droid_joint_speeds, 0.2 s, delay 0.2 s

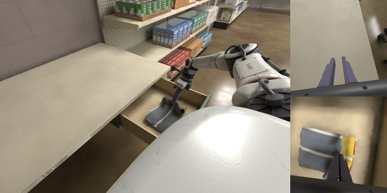R joints 58 77 -96 46 131 -59 -47, 364 -660 734, 17 20 -97, 2 -98 -20, 3. L joints 77 19 -54 44 79 -90 -69, 648 145 939, 7 -41 -91, -100 -3 -7, 22. Torso joints 357. Base. Head -52 42. Camera 121 -66 1332, 46 -59 -67, -79 -61 0

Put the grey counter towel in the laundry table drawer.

[0.00, -0.02, 0.00, -0.04, 0.01, -0.01, -0.01, 1.00, 0.00, -0.01, 0.00, -0.01, 0.00, 0.00, 0.00, 0.83, 0.000, 0.000, 0.000, 0.00, 0.00, 0.00]
